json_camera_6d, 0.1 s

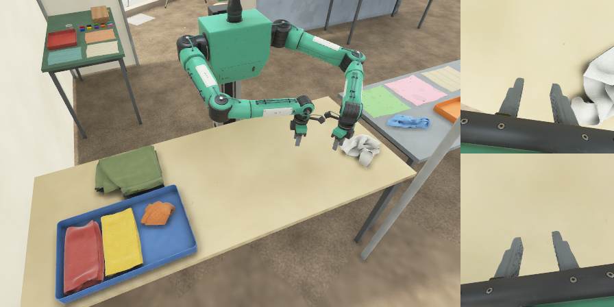R 330 -66 1382, 2 70 72, -4 72 -70, 42. L 521 -39 1351, 1 70 72, 76 -47 45, 38. Base. Camera 1870, -2 -70 -72
{"right": {"position": [0.330, -0.066, 1.382], "rotation": [0.999, 0.020, -0.042, -0.044, 0.716, -0.697], "gripper": 0.042}, "left": {"position": [0.521, -0.039, 1.351], "rotation": [-0.650, -0.540, 0.535, 0.759, -0.474, 0.445], "gripper": 0.038}, "base": [0.000, 0.000, 0.000]}

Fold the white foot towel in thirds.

{"right": {"position": [0.331, -0.066, 1.382], "rotation": [0.999, 0.020, -0.039, -0.042, 0.716, -0.697], "gripper": 0.042}, "left": {"position": [0.522, -0.039, 1.352], "rotation": [-0.652, -0.540, 0.533, 0.758, -0.475, 0.447], "gripper": 0.038}, "base": [-0.006, 0.056, 0.000]}
